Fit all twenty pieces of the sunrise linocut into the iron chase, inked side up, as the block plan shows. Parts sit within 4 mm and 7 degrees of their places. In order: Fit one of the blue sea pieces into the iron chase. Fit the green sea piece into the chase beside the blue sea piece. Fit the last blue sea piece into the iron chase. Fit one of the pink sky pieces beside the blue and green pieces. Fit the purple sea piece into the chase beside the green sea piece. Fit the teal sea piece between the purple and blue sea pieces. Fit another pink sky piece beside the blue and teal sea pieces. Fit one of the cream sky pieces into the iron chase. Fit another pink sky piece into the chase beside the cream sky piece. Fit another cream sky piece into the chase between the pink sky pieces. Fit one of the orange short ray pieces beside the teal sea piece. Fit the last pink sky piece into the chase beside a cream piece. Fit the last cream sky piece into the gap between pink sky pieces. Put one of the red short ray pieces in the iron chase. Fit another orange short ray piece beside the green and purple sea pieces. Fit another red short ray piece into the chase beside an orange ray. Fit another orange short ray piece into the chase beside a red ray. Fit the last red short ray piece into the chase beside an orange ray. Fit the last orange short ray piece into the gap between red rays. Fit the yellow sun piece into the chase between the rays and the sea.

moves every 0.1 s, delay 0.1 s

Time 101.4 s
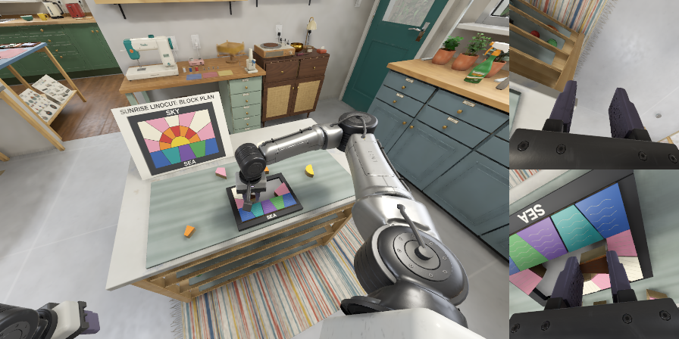C548 R495631336500600500401500487032e573577360 L405631247500600500423500436042e403585165 E440547

R500503500
R500506500
R500509500
R500510500
R500511500
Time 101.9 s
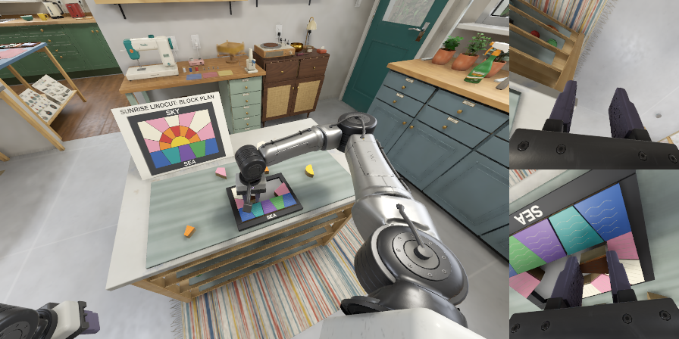C548 R495633336500600499401500487032e573578360 L405631247500600500423500436042e403585165 E440547

R500511500501500500500
R499509499
R498505498
R498503498
